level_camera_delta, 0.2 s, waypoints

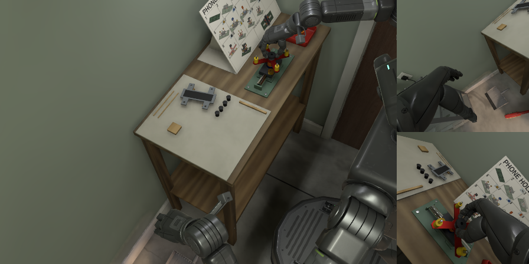R 177 1002 986, -4 100 1, -97 -4 24, 23, tips 15 27 125, 24 65 126, 6 65 125, -10 43 56, -22 42 51. L -137 938 295, 0 100 0, 82 0 -57, 96, tips 15 12 123, 21 -106 124, 4 -106 125, -13 -107 122, -28 -104 102. Base. Camera 1926, -9 84 54, 99 10 0

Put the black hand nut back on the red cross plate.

R499501500500549500485t503518495i498491497m501493497r500500500l500500500 L500500500 B500500500
